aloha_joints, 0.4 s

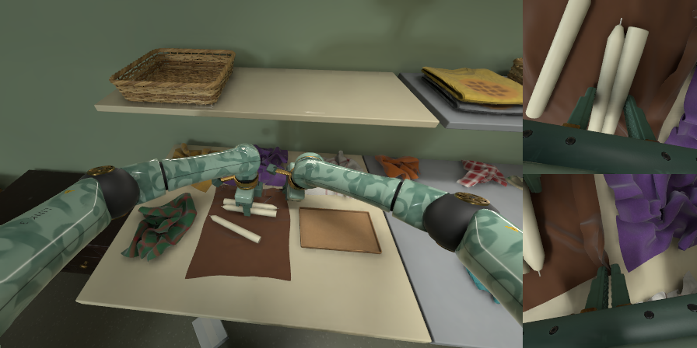R joints 71 14 -90 67 70 -60 -14, 603 -33 852, 42 21 -88, 90 1 43, 6. L joints 71 16 -87 68 97 -93 -12, 524 88 845, 0 0 -100, 100 -6 0, 40. Torso joints 367. Base. Head 6 46. Camera 136 8 1405, 69 7 -72, 10 -100 0
[1.245, 0.277, -1.515, 1.195, 1.695, -1.628, -0.202, 0.37, 1.239, 0.248, -1.570, 1.171, 1.214, -1.054, -0.250, 0.06, 0.367, 0.000, 0.000, 0.000, 0.098, 0.800]

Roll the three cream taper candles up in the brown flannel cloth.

[1.244, 0.251, -1.508, 1.130, 1.697, -1.618, -0.180, 0.33, 1.239, 0.247, -1.570, 1.171, 1.214, -1.053, -0.251, 0.06, 0.367, 0.000, 0.000, 0.000, 0.098, 0.801]
